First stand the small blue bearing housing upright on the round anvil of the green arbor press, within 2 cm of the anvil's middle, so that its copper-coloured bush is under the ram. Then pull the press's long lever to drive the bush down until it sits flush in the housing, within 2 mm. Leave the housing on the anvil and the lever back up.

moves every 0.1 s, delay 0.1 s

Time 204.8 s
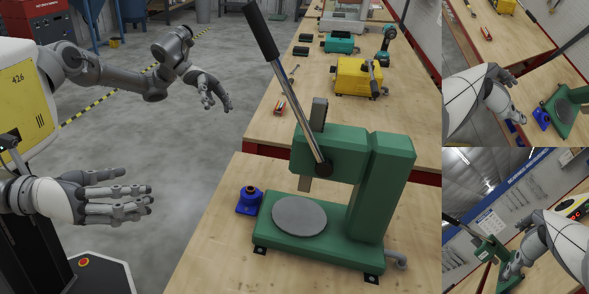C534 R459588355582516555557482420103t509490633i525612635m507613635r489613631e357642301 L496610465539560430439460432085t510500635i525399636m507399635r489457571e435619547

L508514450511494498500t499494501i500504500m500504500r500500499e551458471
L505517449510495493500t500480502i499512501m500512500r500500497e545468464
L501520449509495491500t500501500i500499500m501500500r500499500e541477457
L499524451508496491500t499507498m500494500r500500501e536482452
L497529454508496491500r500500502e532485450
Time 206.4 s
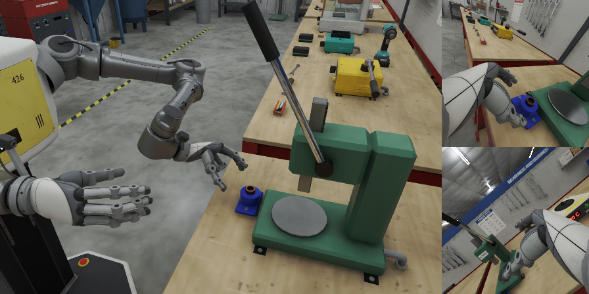C534 R459588354582516555557483420103t509490633i525612635m507613635r489613631e356642301 L506639423567563461449500414087t510500634i526398636m507397635r489457571e470597504

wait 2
L505505498t500498500i500501500m500502500e502496495
L512512494t501495500i500504500m500505500e504492490
L517516490e505491486
L517516490t501495500i500504500m500505500e505490485
L515514492t501495500i500504500m500505500e504492486
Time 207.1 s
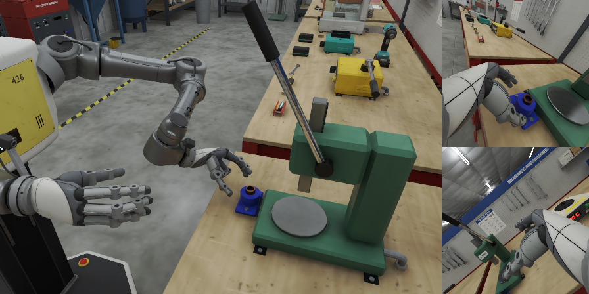C534 R459588355582516555557483420103t509490633i525612635m507613635r489613631e357642301 L512644420567563460449500414078t511496634i526401636m507402635r489457571e471593498

L512511493t501495500i500504500m500505500e504490485
L508508495t501495500i500504500m500505500e503492488
L506505497t501496500i500504500m500505500e502494491
L503503499t501496500i500504500m500505500
Lt501496500i500504500m500505500
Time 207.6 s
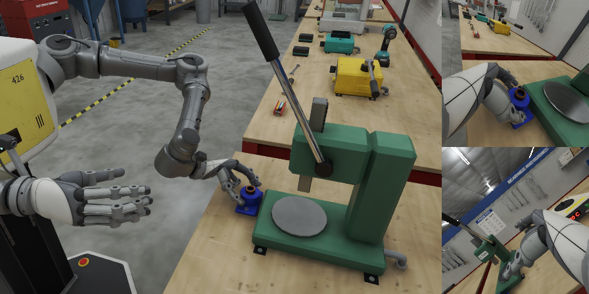C534 R459588354582516555557483420103t509490633i525612635m507613635r489613631e356642301 L517649417567563461449500414065t512489634i525407636m507409635r489457571e473590494

Lt501496500i500504500m500505500
Lt501496500i500504500m500505500
Lt501496500i500505500m500505500
Lt500501500i500505500m500505500
Li500505500m500500499
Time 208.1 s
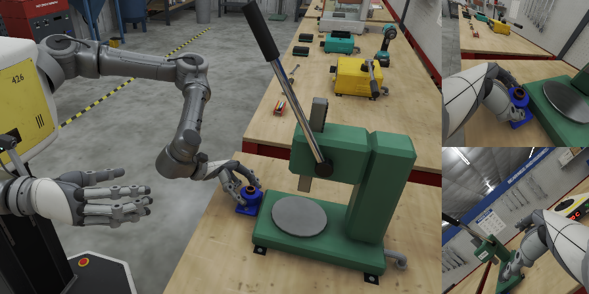C534 R459588354582516555557483420103t509490633i525612635m507613635r489613631e356642301 L517650417567563461449500414053t513485634i525415636m507416636r489457571e473590493

Li500506499
Li500506500
Lt501486499i499507499m500507499r500500499
Lt502471495i499513497m500514497r500500497
Lt504460490i498519495m500519495
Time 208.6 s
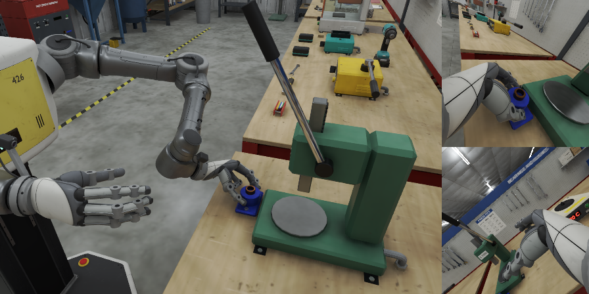C534 R459588355582516555557483420103t509490633i525612635m507613635r489613631e356642301 L517650417567563461449500414050t513484634i526419635m507418635r489457570e473590494

R499499501 Lt503462490r500500497
Lt503461489i498521495m499520494r500500497
Lt503462489r500500497
Lt503462489r500500497
L500494500t503462489r500499497e501495496
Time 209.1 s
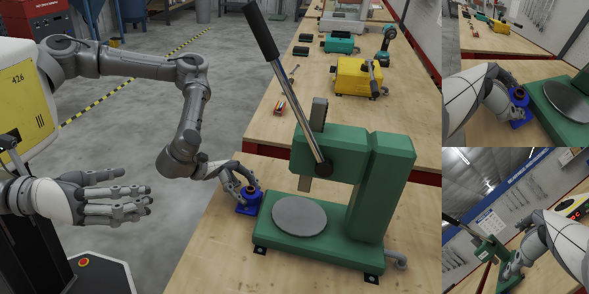C534 R459588355582516555557483420103t509490633i525612635m507613635r489613631e356642301 L517650417567563460449500414048t513483634i526419635m507418635r489457565e473590494

L500486500t503462489r500499497e503483495
L501476498t503461489r500499497e505469493
L501467495t503461488m500519494r500499498e505460489
L501464492t503461488r500499498e504458485
L503468489t503461488r500498499e501466485
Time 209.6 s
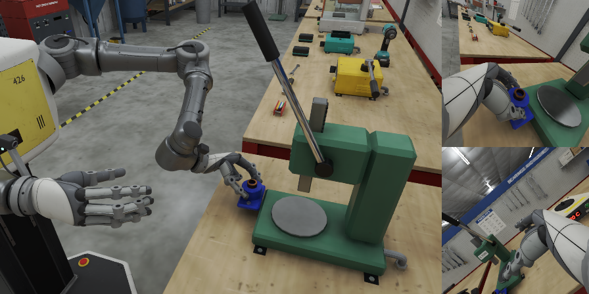C534 R459588355582516555557483420103t509490633i525612635m507613635r489613631e357642301 L518639415567563460449500414048t513483634i526419635m507419635r489455561e475575489

L504478490t503461488
Lt503461488
L500495500t503461488
Lt503461489
Lt503461489
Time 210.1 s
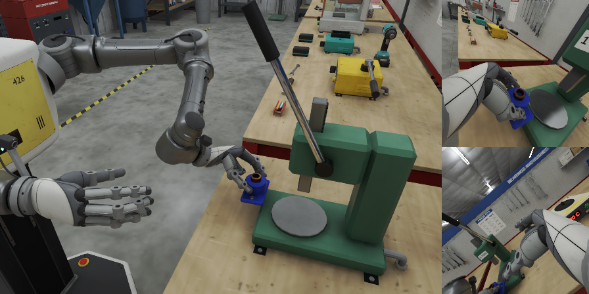C534 R459588355582516555557483420103t509490633i525612635m507613635r489613631e357643301 L520634412567563461449500414048t513483634i526419635m507419635r489453560e475570486

Lt503461489
Lt503461488
L498497501t503461488
Lt503461488
Lt503461488
Lt503461489
Lt503461489
L499496501t503461489
L505496496500503500500t503461488
L514496491500506500500t503461488
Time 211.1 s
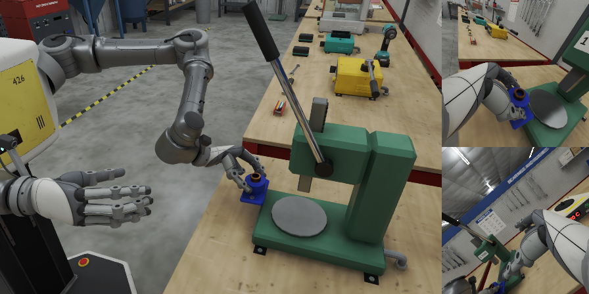C534 R459588355582516555557483420103t509490633i525612635m507613635r489613631e357643301 L520634411567563460449500414048t513483634i526420635m507419635r489453560e475570486

L524497484500509500500t503461488
L532497480500511499500t503461488
L537496477500513499500t503461488
L537496478499513500500t503461489
L533495482499511500500t503461489
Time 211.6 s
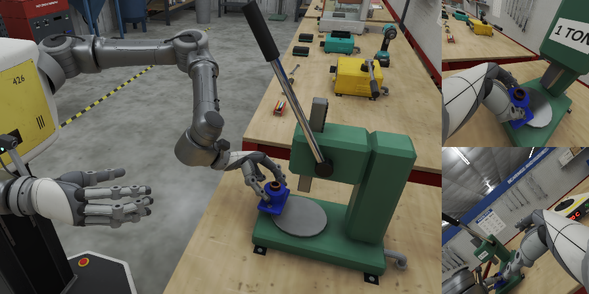C534 R459588354582516555557483420103t509490633i525612635m507613635r489613631e357643301 L536634401559563450434501425048t513483634i526420635m507419635r489453560e475571484

L526496487499509499500t503461489
L516499492500506499500t503461488
L508502496t503461488
L503504499500502500500t503461488
L500505501t503461488
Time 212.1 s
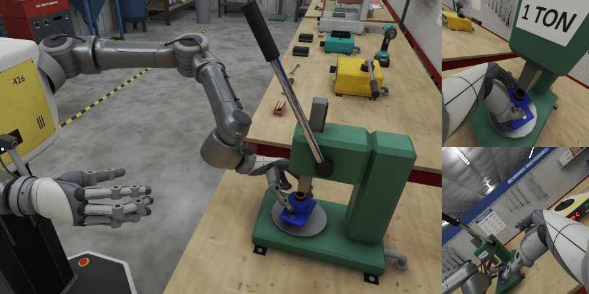C534 R459588355582516555557483420103t509490633i525612635m507613635r489613631e357643301 L546636395553563443426500432048t513483634i526420635m507419635r489453560e475573482

L499503502t503461488
Lt503461489
Lt503461489
Lt503461489
L499500501t502470493i498515497m499514496
L498500501t500490499i499505499m500505499
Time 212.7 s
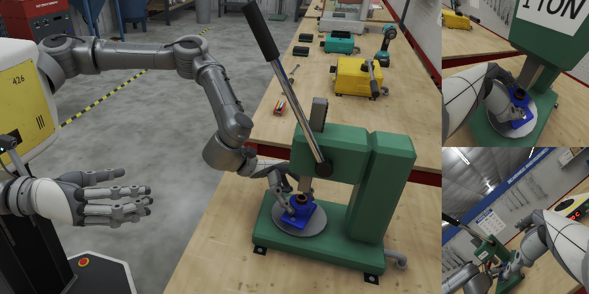C534 R459588355582516555557483420103t509490633i525612635m507613635r489613631e357643301 L546637395552563443426500433049t513484634i526419635m507418635r489453560e475574482

L498500502t500501500i500499500m501500500
L497500502m500499500
L496498504
L492495508t500501500i500499500m500499500
L487491514t500503500i500498500m500498500
L480485524499501499500t499505500i499495500m500494500r500501503
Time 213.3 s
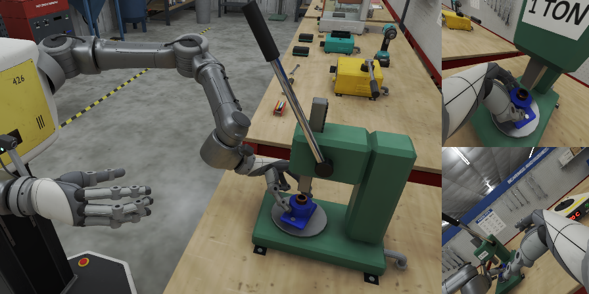C534 R459588354582516555557483420103t509490633i525612635m507613635r489613631e357643301 L543636397552563443426500433054t513486634i526416636m507416635r489453560e475572485

L476479533499503498500t499506500i499492500m500491500r500501506
L476473538499507495500i500493500m500492500r500501506
L478467538498510493500t500502500i500496500m500496500r500501506
L480459530497512492500r500502504
L481452520497513492500r500502504e483472544
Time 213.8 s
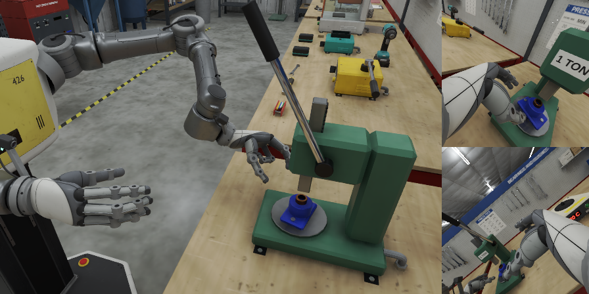C534 R459588355582516555557482420103t509490633i525612635m507613635r489613631e357643301 L532621414550557434418506443068t512492634i526407636m507407635r489456569e470562510

L483447509498514491500t500499500e484472533
L485446502498514491500e484475528
L486446498497514491500e485479522
L487446495497513492500e485478520
L487446493497513492500e487481514
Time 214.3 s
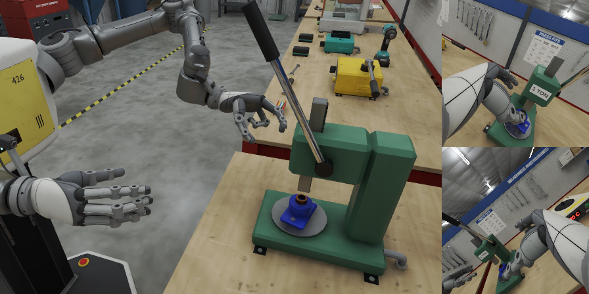C534 R459588355582516555557483420103t509490633i525612635m507613635r489613631e356642301 L524593415540547421409518463068t512491634i526407636m507407635r489457571e461548524

L488447492497513491500e487483514
L488447491497513491500e488483511
L489446491497513491500
L490446491497513491500
L491446491498513491500
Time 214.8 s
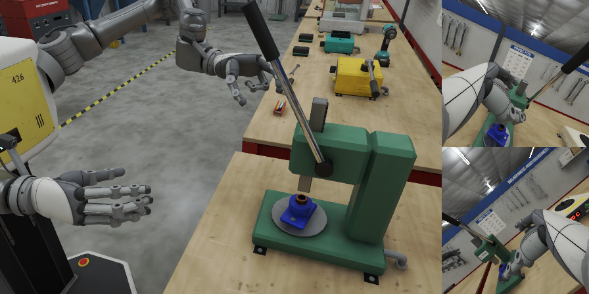C534 R459588355582516555557483420103t509490633i525612635m507613635r489613631e356642302 L518565409528538412406531484068t512491634i526407636m507407635r489457571e455539530

L491445491498513491500
L492444492497513491500
L494445493497513492500
L495448494497513492500
L497456496497511493500e496488495
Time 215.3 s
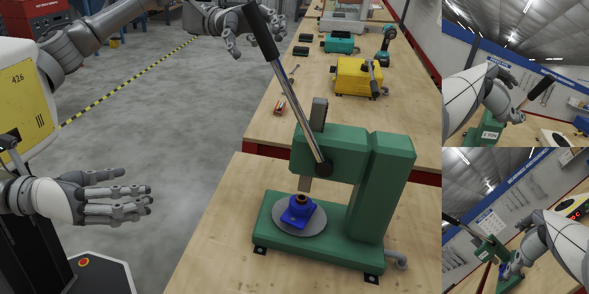C534 R459588355582516555557483420103t509490633i525612635m507613635r489613631e356642302 L514540405514532406410544502068t512491634i526407636m507407635r489457571e450532531

L498467497498508495500e498490494
L499482499499504497500e499493495
L499492500
hold
hold
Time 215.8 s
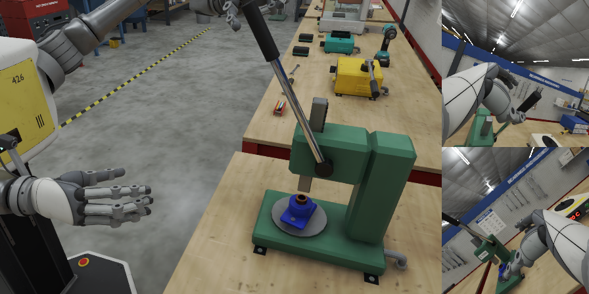C534 R459588355582516555557483420103t509490633i525612635m507613635r489613631e356642301 L514529404506529405414549509068t512491634i526407636m507407635r489457571e448526530

hold
hold
hold
L498500500
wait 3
L499502490t501497500i500503500m500503500
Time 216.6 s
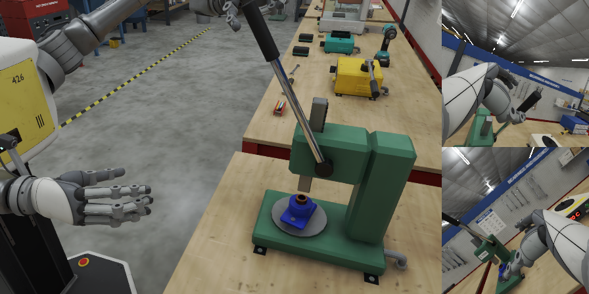C534 R459588355582516555557483420103t509490633i525612635m507613635r489613631e356642301 L514529404506529405414549509068t512491634i526407636m507407635r489457571e448527530

L500505480t501495500i500504500m500505500
L501508473t501495500i500504500
L501508473t501496500i500505500m500505500
L501507476499500500500t501496500i500505500m500505500
L500505481t501496500i500505500m500505500
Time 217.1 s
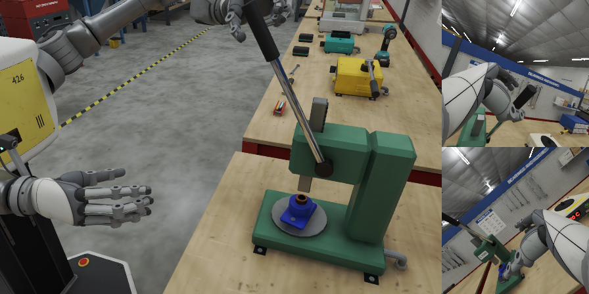C534 R459588355582516555557483420103t509490633i525612635m507613635r489613631e357642301 L515533391506529404413549510054t513485634i526414636m507414635r489457571e456532521

L499503486t501496500i500505500m500505500
L499502490t501496500i500505500m500505500
L499501495t501496500i500506500m500505500
Li500506500m500505500
Lt501497500i500506500m500505500
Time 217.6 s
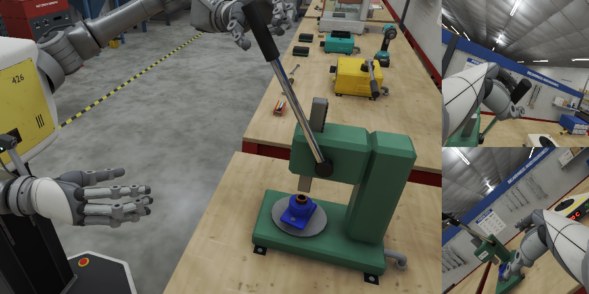C534 R459588355582516555557483420103t509490633i525612635m507613635r489613631e356642301 L515534386506529404413549509041t514479634i526422636m507422635r489457571e459534517

L499499501t501497500i500506500m500505500
Lt501496500i500506500m500505500
Li500506499m500505500
Lt501497500i500506499m500505500
Lt501496500i500505500m500505500
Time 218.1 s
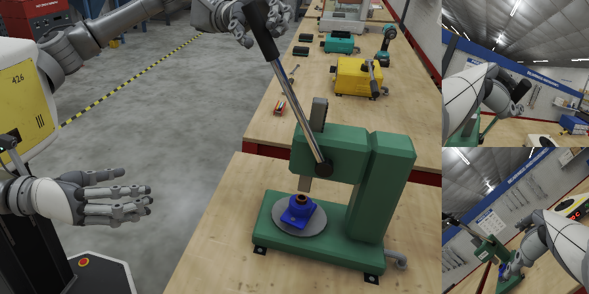C534 R459588355582516555557483420103t509490633i525612635m507613635r489613631e356642301 L515534386506529404413549509027t515474634i526432635m507430635r489457571e459534517

Lm500505500
Lt501496500i500504500m499500500
Lt501496501i500505500m500499500
Lt501496500i500505500
Lt501495500i500499500
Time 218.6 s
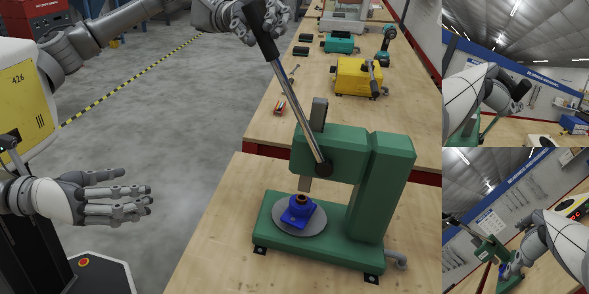C534 R459588355582516555557483420103t509490633i525612635m507613635r489613631e356642301 L515534386506529404413549509018t515469634i526437636m507431636r489457571e459534517

L497500501t500498499i499502499m500501499
L490505503499500496500t501486496i498509497m499508497r500500498
L481512506498500492500t503473490i497517494m499515494r500500497e511542512
L472520510496500487500t504465485i496521491m499519491r500500497e515570517
L467526513494500484500t503468486r500500497e514589516
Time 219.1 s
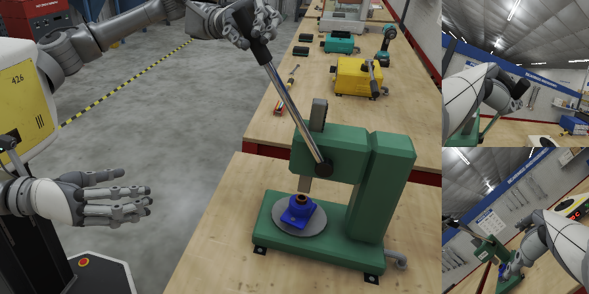C534 R459588354582516555557483420103t509490633i525612635m507613635r489613631e356642301 L508539387509526404419558508008t517462633i526441634m507434634r489457569e463549521

L467530514493501483500t503470486m499517492r500500497e510607510
L468532514493501483500t502470486i495515493r500500497e502621499
R499499502 L471534515493500482500t502471487i495515494r500499497e490628490
L473538515492500482500t502471487r500499497e476623485
L475541516492500482500t502472487i498517493r500499497e465609485
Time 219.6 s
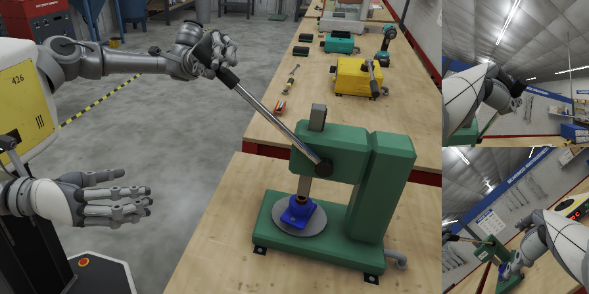C534 R459588354582516555558483420103t509490633i525612635m507613635r489613631e356642301 L493555391514513402441581502005t517459632i523441634m507436634r489456564e461605520

L478543515492500482500t501473487r500499497e459591488
L481546514492500482500t501473487
L484548514492500482500t501473487r500499499
L487549513493500482500t500473487r500498499
L490549512493500483500t500473487
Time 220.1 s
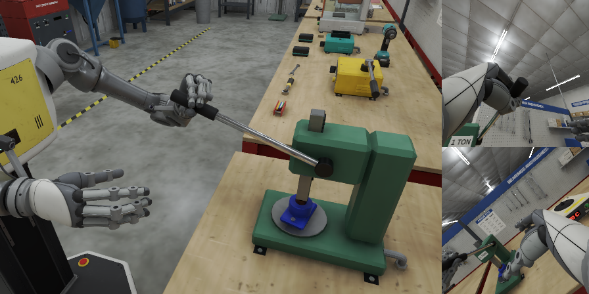C534 R459588354582516555557483420103t509490633i525612635m507613635r489613631e357643302 L483577394516497401471595492005t517459632i522440635m507435635r489454561e442639516

L494546511494500485500t503472486m499515492
L496545511495500487500t502475487
L499538510496500490500t502476488
L500533509497500492500t502476488
L501530509497500493500t502476488
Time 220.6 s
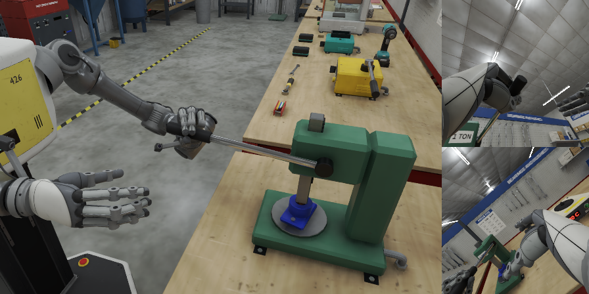C534 R459588354582516555557483420103t509490633i525612635m507613635r489613631e357643302 L480592395513486402492598484004t518454631i522435636m508433636r489453560e437645515

L502529509498500493500t502476488
L503529508498499493500t502476488
R501498503 L504529508498499493500t502477488
L503523508498499496500t502477488
R501499503 L503516508t502477487
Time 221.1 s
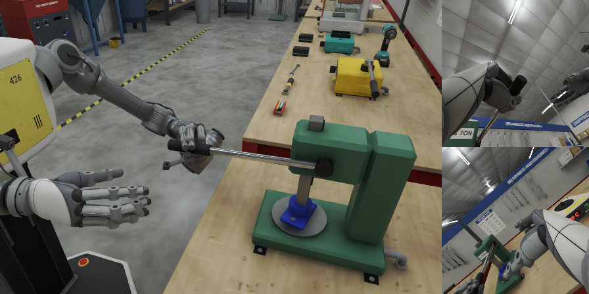C534 R458588354582516555557483420103t509490633i525612635m507613635r489613631e357643302 L480601395511480403505598480005t518453631i522433636m508432636r489453560e438644514

Lt502478487
Lt502478488
L503511509t502479488e498500504
L502504509501499503500t502479488e501495509
L502493509502499507500t502479488e504490514
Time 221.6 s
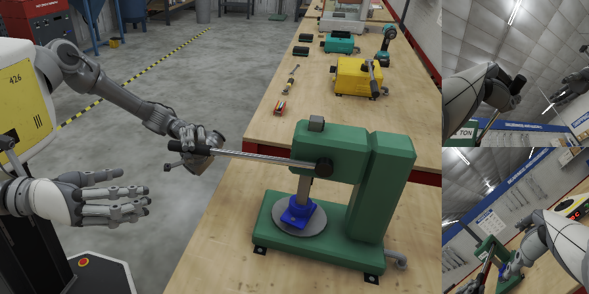C534 R458588354582516555557483420103t509490633i525612635m507613635r489613631e357643302 L480601395511481402504598481005t518453631i522432637m508432636r489453560e439643515

L502478509503499512500t502478488e508484517
L503463509504499515500t502476488e509481516
L506457508505500517500t502475487e508484511
L508455507505500518500t502475487e506490503
L511455506505499519500t502475487e506495495
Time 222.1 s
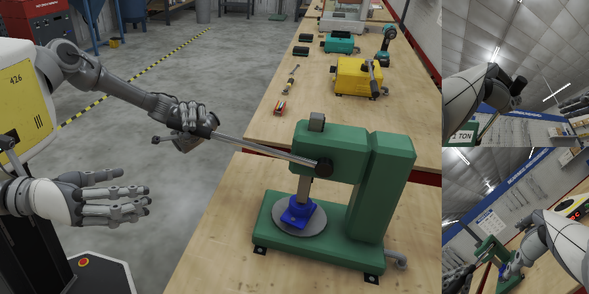C534 R459588354582516555557483420103t509490633i525612635m507613635r489613631e357643302 L481583395514493401478597490004t518455631i522437636m508435635r489453560e444635520

L514455505505499519500t502475487e508499486
L517456504505499518500t502475487e510502477
L520457503504499518500t502475487e512502467
L523458502504499519500t502475487
L525459501505499519500t502475487
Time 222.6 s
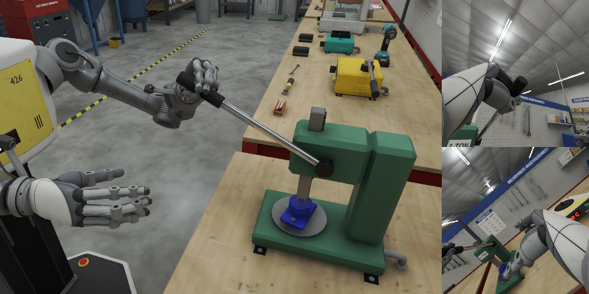C534 R459588354582516555557483420103t509490633i525612635m507613635r489613631e357643302 L489560392514508401448586499004t518456631i522438635m508435635r489453560e451633506

L529460500505499519500t502474487
L531462500505498519500t503474487i500520492
L533464499505498518500t503474487
R500499503 L535466498505498518500t503474487
L533471499505498516500t503474487
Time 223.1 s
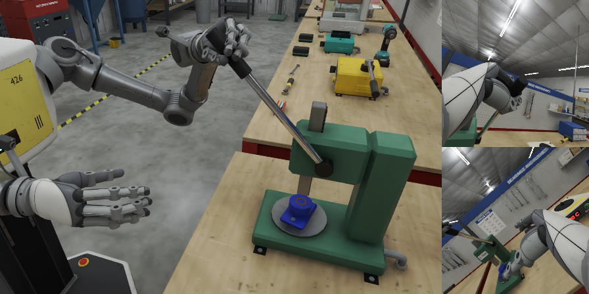C534 R459588354582516555557483420103t509490633i525612635m507613635r489613631e357643302 L504542387509522403423564507003t518457631i526439635m508436635r489453560e465615491

L529476500504498514500t503473486
L523483503503498510500t503473486
L517488505502499506500t503473486e506483492
L510493507501499503500t503473486
Lt504473486
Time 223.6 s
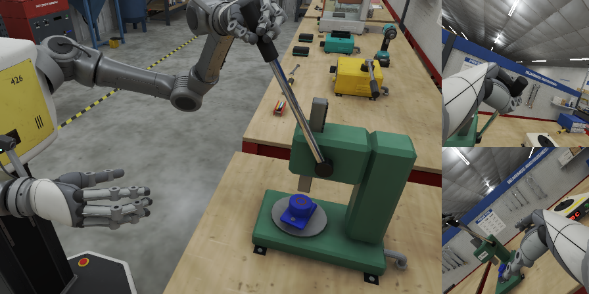C534 R459588354582516555557483420103t509490633i525612635m507613635r489613631e357643302 L514534384504529404414549511003t518457631i526440635m508437635r489453560e471602485

Lt504472486m498513493
Lt504472486
Lt504476488i496515494m498511494
L502498510t501489496i498506498m499505498
L502498511t500501500i501500500m501500500
L502498512i501500500m500499500
L502498512i500500499
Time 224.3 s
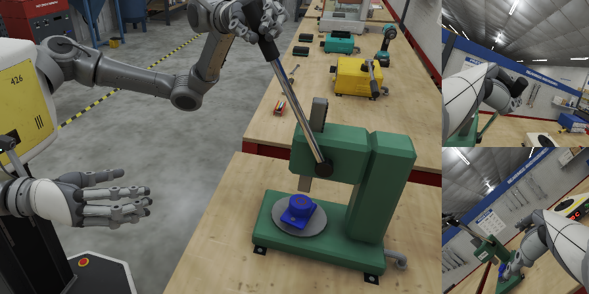C534 R459588354582516555557483420103t509490633i525612635m507613635r489613631e357643302 L514534385505529404414549510010t517462633i526438635m509434636r489453560e471602486

L500498510t501497499m499501499
L500498508t501497498i500500499m500501498
L500498509t500501499i500495500m500498498r500501502
L500497512t499507500i500489500m499493498r500503506
L499496518t498512500i499484499m499490498r500503507
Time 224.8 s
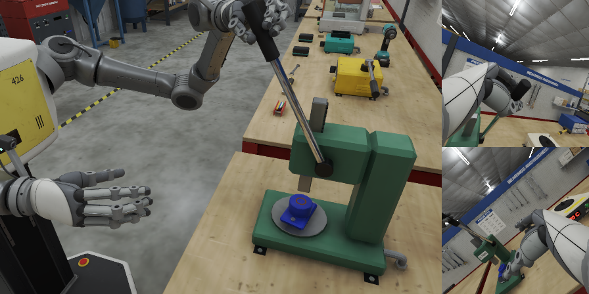C534 R459588354582516555557483420103t509490633i525612635m507613635r489613631e357643301 L515534388506529404414549510024t515469633i526430635m508428635r489455563e471602487

L498495523t497516500i499483498m498487499r500502507
L497496532t498514501i499488500m499489501r500501505
R499499501 L497497542t498511501i500492501m499491502e495506527
L497500548500500500500t499505500m500495501r500500502e492510531
L497503548t500501500e491510530
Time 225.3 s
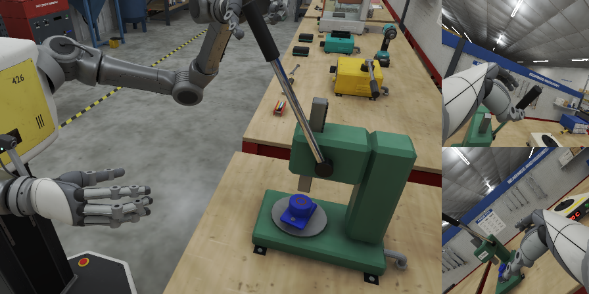C534 R459588355582516555557483420103t509490633i525612635m507613635r489613631e357643302 L514532406506529404414549509059t512487634i526412635m507412635r489457571e469604500

L498504540
R499500500 L498504531
L498502517
hold
L499500500
